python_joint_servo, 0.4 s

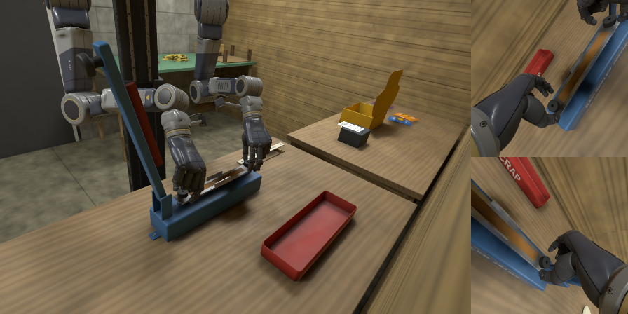R joints -4 17 -36 88 -18 -73 18, 496 -38 905, 9 -30 -95, 95 31 0, 29, tips 15 16 124, 15 77 125, 6 44 74, -10 40 66, -22 39 59. L joints -15 -4 20 109 12 -69 -17, 432 201 905, 0 1 -100, -98 20 0, 46, tips 15 -16 125, 24 -78 126, 6 -77 125, -10 -40 66, -21 -39 59. Torso joints 694. Base. Camera 999 -230 1325, -72 48 -50, 50 86 10
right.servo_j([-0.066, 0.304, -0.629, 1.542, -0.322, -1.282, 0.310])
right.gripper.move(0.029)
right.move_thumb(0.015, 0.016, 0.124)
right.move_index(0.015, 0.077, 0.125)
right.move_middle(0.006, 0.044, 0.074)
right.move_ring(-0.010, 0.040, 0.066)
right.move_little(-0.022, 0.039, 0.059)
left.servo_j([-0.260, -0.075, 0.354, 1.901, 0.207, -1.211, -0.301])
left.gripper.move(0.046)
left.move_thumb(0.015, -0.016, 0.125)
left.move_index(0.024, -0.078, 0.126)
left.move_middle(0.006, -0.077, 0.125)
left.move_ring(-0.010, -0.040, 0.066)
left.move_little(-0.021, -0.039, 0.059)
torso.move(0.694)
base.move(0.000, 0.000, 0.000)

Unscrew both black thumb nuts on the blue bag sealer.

right.servo_j([-0.369, 0.562, -0.502, 1.193, -0.451, -1.754, 1.102])
right.gripper.move(0.018)
right.move_thumb(0.015, 0.024, 0.124)
right.move_index(0.015, 0.070, 0.125)
right.move_little(-0.021, 0.039, 0.059)
left.servo_j([-0.111, 0.174, 0.478, 1.681, 0.549, -1.677, -1.277])
left.gripper.move(0.030)
left.move_thumb(0.015, -0.024, 0.125)
left.move_index(0.024, -0.068, 0.126)
left.move_middle(0.006, -0.068, 0.125)
left.move_little(-0.021, -0.039, 0.060)
